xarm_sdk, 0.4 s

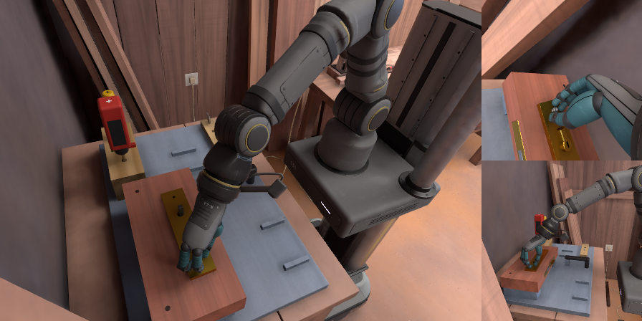R 524 200 970, 6 -1 -100, 81 58 4, 11, tips 12 27 105, 20 50 106, 5 52 106. Base. Camera 590 432 1420, -33 -64 -69, -92 40 7
arm.set_servo_cartesian([524.3, 200.3, 970.0, 177.7, 2.3, 125.7])
arm.set_gripper_position(115)
arm.move_thumb(11.7, 27.2, 104.7)
arm.move_index(20.1, 49.8, 105.6)
arm.move_middle(5.1, 51.7, 105.6)
base.move(0.0, 0.0, 0.0)

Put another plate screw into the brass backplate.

arm.set_servo_cartesian([524.9, 199.0, 975.8, 177.7, 2.3, 125.7])
arm.set_gripper_position(136)
arm.move_thumb(12.7, 26.2, 104.7)
arm.move_index(20.1, 52.7, 105.6)
arm.move_middle(5.1, 52.2, 105.7)
base.move(0.1, 0.0, 0.0)
